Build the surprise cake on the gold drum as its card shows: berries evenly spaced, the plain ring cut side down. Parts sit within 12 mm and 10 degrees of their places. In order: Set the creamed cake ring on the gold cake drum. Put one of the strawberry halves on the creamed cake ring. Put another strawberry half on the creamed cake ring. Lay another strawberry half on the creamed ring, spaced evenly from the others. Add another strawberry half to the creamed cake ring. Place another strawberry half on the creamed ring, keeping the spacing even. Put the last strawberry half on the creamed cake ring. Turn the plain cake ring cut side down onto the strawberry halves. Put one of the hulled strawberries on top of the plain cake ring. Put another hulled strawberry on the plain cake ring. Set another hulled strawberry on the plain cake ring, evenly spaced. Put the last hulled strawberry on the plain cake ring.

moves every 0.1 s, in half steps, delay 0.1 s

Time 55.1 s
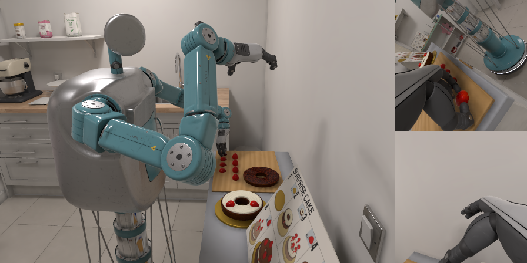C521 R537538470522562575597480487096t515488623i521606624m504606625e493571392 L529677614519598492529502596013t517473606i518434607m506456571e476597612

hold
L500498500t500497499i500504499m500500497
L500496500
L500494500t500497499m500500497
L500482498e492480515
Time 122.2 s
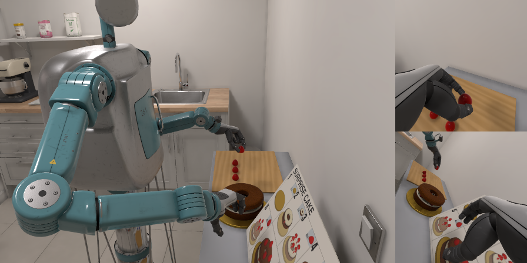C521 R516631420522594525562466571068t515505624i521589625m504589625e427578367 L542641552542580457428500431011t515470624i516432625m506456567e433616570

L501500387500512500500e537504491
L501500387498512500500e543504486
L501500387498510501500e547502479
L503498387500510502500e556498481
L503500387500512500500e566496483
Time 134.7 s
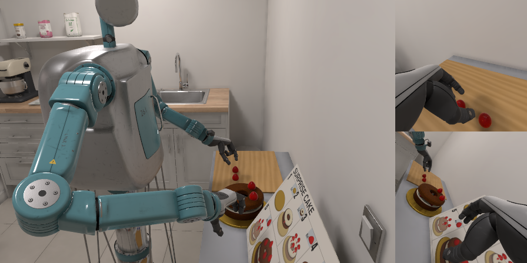C521 R516631420522594525562466571068t515505624i521589625m504589625e427578367 L533658563541582460431500427022t515479625i515427626m507456574e440598605

L492510539
L496504516
hold
hold
hold
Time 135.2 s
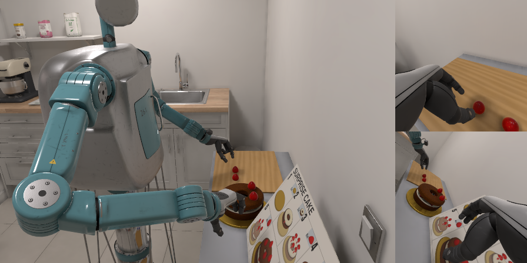C521 R516631420522594525562466571068t515505624i521589625m504589625e427578367 L531660572543582462434500425022t515479625i515427626m507456574e437595608

L510516492t500502500i500497500
L518532484
L522544479
L524546477
L519538480
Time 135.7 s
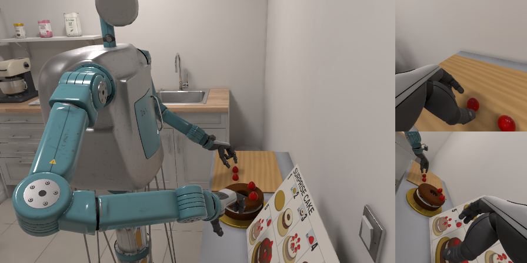C521 R516631420522594525562466571068t515505624i521589625m504589625e427578367 L535667569543582462434500425025t515481625i515424626m507456574e439600603

L514526487
hold
L502504499
hold
hold
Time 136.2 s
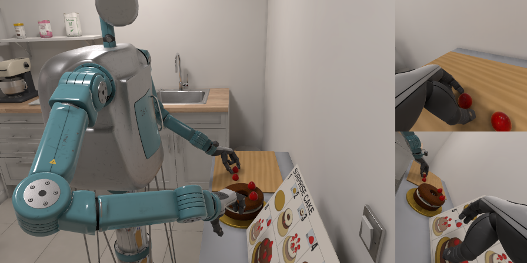C521 R516631420522594525562466571068t515505624i521589625m504589625e427578367 L538672566543582462434500425025t515481625i515424626m507456574e442604598

hold
Lt500493500i500507500
hold
Li500507500
Lt500495500i500507500
Lt500495500i500507500
Lt500499499i500503499
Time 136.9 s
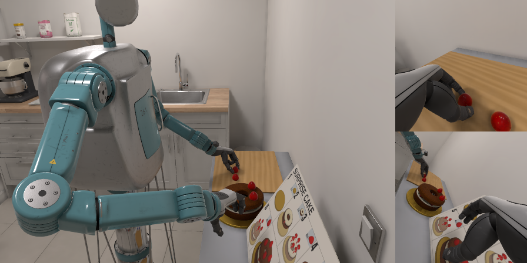C521 R516631420522594525562466571068t515505624i521589625m504589625e427578367 L538672566543582462434500425015t515474625i515432626m507456574e442604598

Lt500495498i500506498m500500499
Lt501494498i501506498m500500497
Lt501493499i501506499
L500496500m500500497
L500486500t500494499m500500497
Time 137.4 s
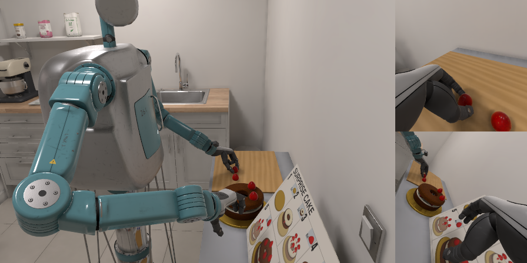C521 R516631420522594525562466571068t515505624i521589625m504589625e427578367 L538672566543582462434500425013t515473624i515434626m507456571e442604598

L500472500m500500497e504486517
L500450500502502500500e505476530
L500422498500506500500m500500498e508464543
L499404489500508500500e509458548
L496396474500510500500e515460541
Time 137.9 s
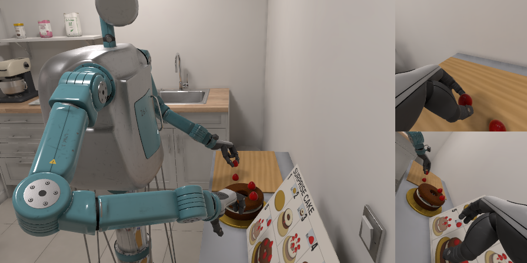C521 R516632420522594525562466571068t515505624i521589625m504589625e427578367 L538661566543582462433500426012t515473624i515435626m507456568e442599604

L494410449500510500500e518480519
L491436421500510500500e519510488
L486464400500510500500e518536461
L484486391500512500500e516548442
L484498389500512500500e516552434
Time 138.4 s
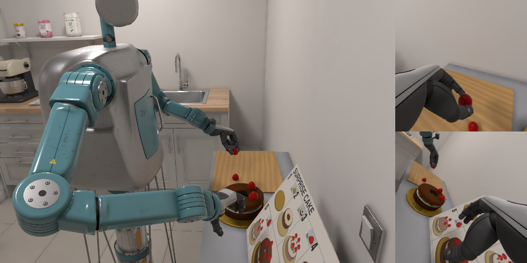C521 R516631420522594525562466571068t515505624i521589625m504589625e427578367 L535642550539582458427500432012t515473624i515434626m507456567e447598605

L485500387498510500500e516548428
L485500387498510500500e517544424
L483500387500512500500e517538422
L482500388500512500500e518534420
L484500389500510500500e516530417
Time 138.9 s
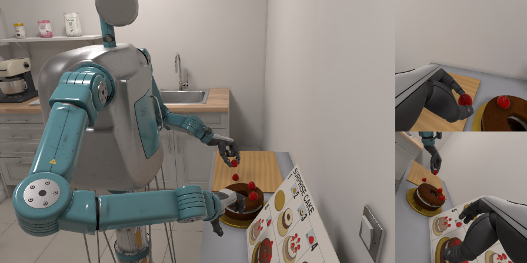C521 R516631420522594525562466571068t515505624i521589625m504589625e427578367 L531641520535582455420500439012t515473624i515435626m507456567e451610586

L484506389498510500500e514524417
L484514389498510500500e512518418
L486530406500510500500e509512432
L488550431500510502500e503506453
L494554459e498504473
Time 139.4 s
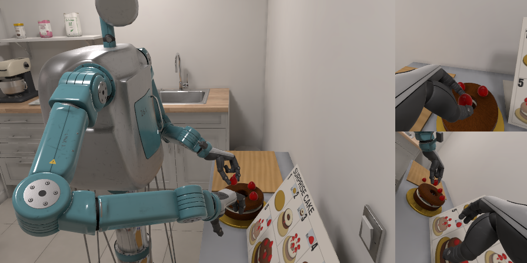C521 R516631420522594525562466571068t515505624i521589625m504589625e427578367 L527645492531582452415500447012t515473624i515435626m507456567e455616565

L496544483498504500500e497502487
L499528496500502500500
L500512500500500500500
L500502500
hold
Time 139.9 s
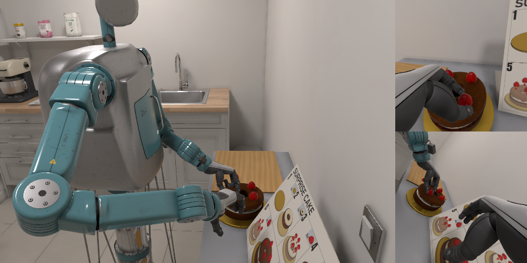C521 R516631420522594525562466571068t515505624i521589625m504589625e427578367 L526654486529582451414500450012t515473624i515435626m507456567e454617561

hold
Lt500497499i500503499
L500498500t500499500i500501500
Lt500501500i500499500
L500498500t500502500i500498500
L500496500t500502500i500498500
L500494500t500503500i500497500
L501478504t500505500i500494500m500500502
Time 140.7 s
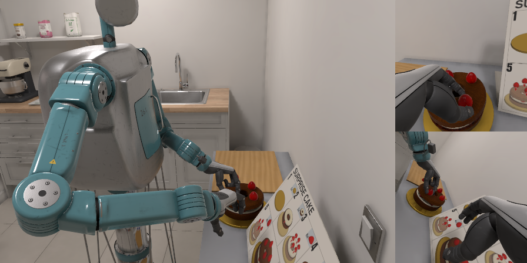C521 R516631420522594525562466571068t515505624i521589625m504589625e427578367 L526653486529582450414500450016t515475624i515432626m507456567e454617561

L502464515t500504500m500500505
L504464544500498500500m499500506
L506476578500496500500i500499500e495490563
L507496597500494500500m500500503e491484580
L508512603500492500500t501500500e484480581
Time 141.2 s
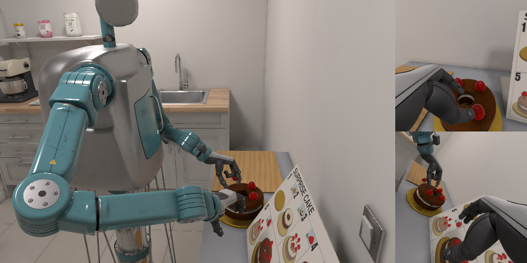C521 R516631420522594526562466571068t515505624i521589625m504589625e427578367 L527646497530582451415500448023t514480624i515426626m506456573e453615573

L508522603500492500500i500501499m500500501e480478580
L508526603502494500500e479472577
L508526603502494500500e480468573
L508526603500492500500e481464569
L508526603500492500500
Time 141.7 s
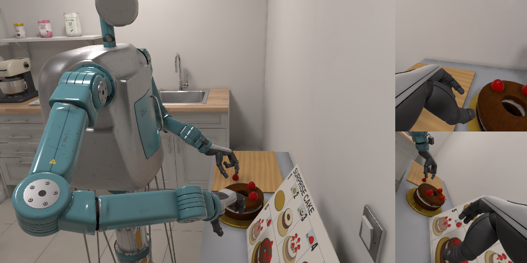C521 R516631420522594525562466571068t515505624i521589625m504589625e427578367 L529652522532582453418500443022t515480624i515427625m506457574e449609589

L508526603500494500500
L509526599500494500500
L506524592500494500500e489464545
L505518573502494500500e494470533
L504512552e497480522
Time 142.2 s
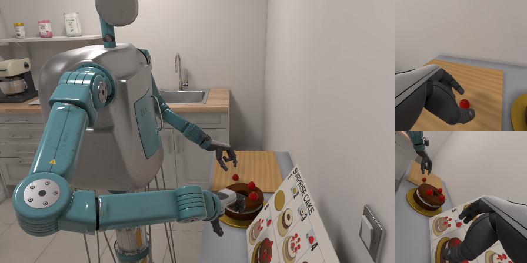C521 R516631420522594526562466571068t515505624i521589625m504589625e427578367 L530658549535582455421500438022t515480624i515427625m506457574e444599604

L503506528
L500504508500498500500
hold
hold
hold
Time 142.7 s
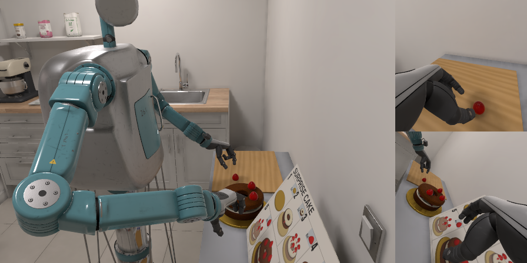C521 R516631420522594525562466571068t515505624i521589625m504589625e427578367 L531660556536582456423500437022t515480624i515427625m506457574e443596607

L506516491t500502500i500497500
L515532481
L521544474
L521546474
L515538479
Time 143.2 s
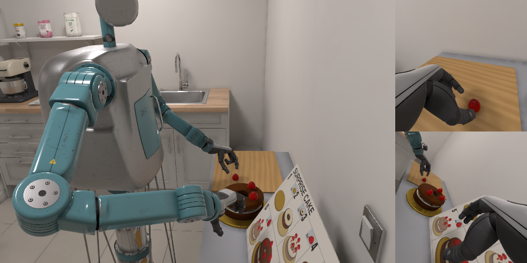C521 R516631420522594525562466571068t515505624i521589625m504589625e427578367 L533666553536582456423500437025t515481624i515425625m506457574e445601602

L510526486
L504514493
hold
hold
hold
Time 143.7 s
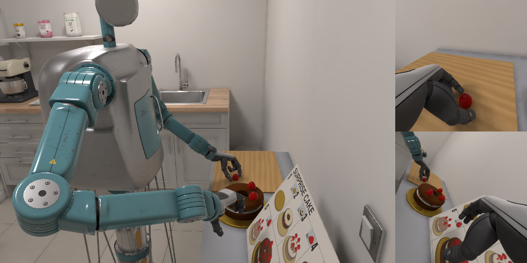C521 R516631420522594525562466571068t515505624i521589625m504589625e427578367 L536672549536582456423500437026t515481624i515424625m506457574e446605596

Lt500494500i500504500
hold
hold
Lt500495500i500504500
Lt500496500
Lt500496500i500504500
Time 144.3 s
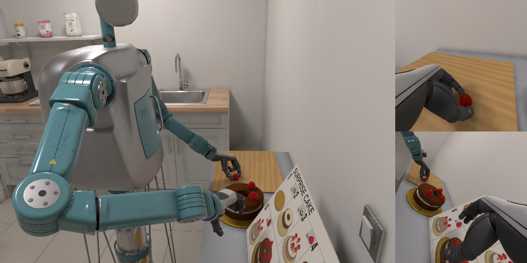C521 R516631420522594525562466571068t515505624i521589625m504589625e427578367 L536672549536582456423500437016t515474624i516429625m506457574e446605596

Lt500496500i500504500
Lt499500500i500499500
Lt500496499i500503499m500500499
Lt500495498i500504499m500500497
L502498500i500505499
Lt500496499m500500497
L500488500m500500497
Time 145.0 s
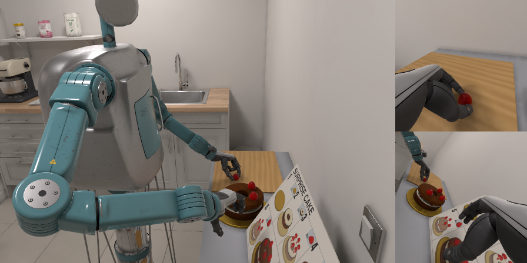C521 R516631420522594525562466571068t515505624i521589625m504589625e427578367 L536672549536582456423500437012t515471624i515431625m506456572e446605596

L498476500m500500497e506488516
L499458498500502500500m500500497
L500436498500504500500
L499416494500506500500
L499406487500506500500
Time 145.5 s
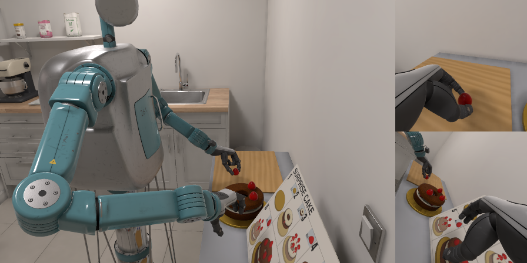C521 R516631420522594525562466571068t515505624i521589625m504589625e427578367 L536663549535582456422500438012t515471624i515432625m506456567e447601601

L496410468500506500500e519478521
L491426444500506500500e523498498
L486448422500508500500e522522470
L484472407500508500500e517538449
L481490401500508500500e516546434
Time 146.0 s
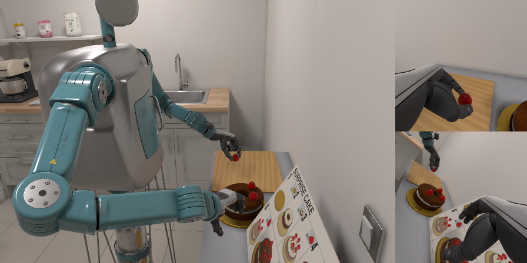C521 R516631420522594525562466571068t515505624i521589625m504589625e427578367 L534642538533583454418500442012t515471624i515432625m506456567e452599603

L482498399500506500500e514544427
L481510401498506500500e512540425
L482524405498506500500
L486538422500506500500
L491550446500506500500
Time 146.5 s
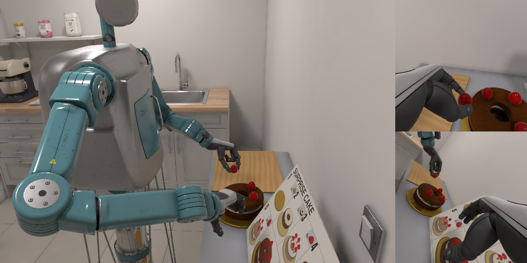C521 R516632420522594525562466571068t515505624i521589625m504589625e427578367 L529644512530582452415500447012t515471624i515432625m506456567e455610584

L495550472
L497538489
L499524498
hold
L500502500
